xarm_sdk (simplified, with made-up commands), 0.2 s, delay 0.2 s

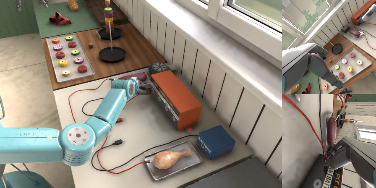R 764 -25 51, 77 -3 -64, 5 100 0, 0, tips 16 36 124, 16 59 125, 6 45 63. L 398 405 336, 0 0 -100, -100 0 0, 96, tips 15 12 123, 21 -106 124, 4 -106 125. Base. Camera 410 -749 731, 31 69 -65, 91 -41 0
right.set_servo_cartesian([763.9, -24.7, 51.2, 179.9, 50.3, 177.4])
right.set_gripper_position(4)
right.move_thumb(15.7, 36.4, 123.6)
right.move_index(15.9, 58.6, 125.1)
right.move_middle(6.5, 45.2, 63.2)
left.set_servo_cartesian([397.5, 404.7, 336.1, -180.0, 0.0, -90.0])
left.set_gripper_position(850)
left.move_thumb(15.1, 12.0, 123.1)
left.move_index(21.2, -105.6, 124.2)
left.move_middle(4.1, -106.2, 125.3)
base.move(0.0, 0.0, 0.0)

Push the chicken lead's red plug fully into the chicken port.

right.set_servo_cartesian([775.0, -30.4, 50.5, 180.0, 50.4, 177.3])
right.set_gripper_position(0)
right.move_thumb(19.3, 65.2, 109.9)
right.move_index(21.8, 28.6, 110.1)
right.move_middle(6.5, 45.2, 63.4)
left.set_servo_cartesian([397.8, 404.7, 336.0, -180.0, 0.0, -90.0])
base.move(0.1, -0.2, 0.0)
